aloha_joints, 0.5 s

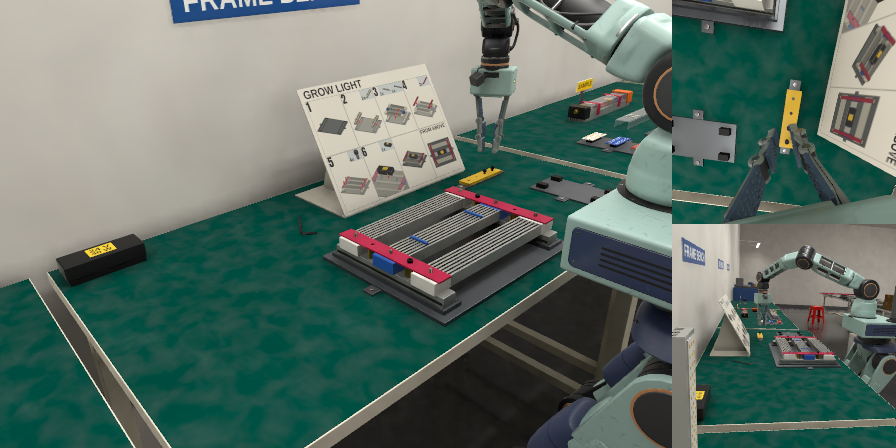R joints 2 64 -54 73 51 70 8, 551 -307 897, -1 2 -100, 92 39 0, 21. Torso joints 372. Base. Camera -203 784 1302, 71 -56 -43, -64 -77 -5
[0.043, 1.111, -0.941, 1.273, 0.897, 1.215, 0.138, 0.15, 0.372, 0.000, 0.000, 0.000]

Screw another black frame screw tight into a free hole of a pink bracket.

[0.099, 1.173, -0.882, 1.216, 0.906, 1.155, 0.021, 0.15, 0.372, 0.000, 0.000, 0.000]
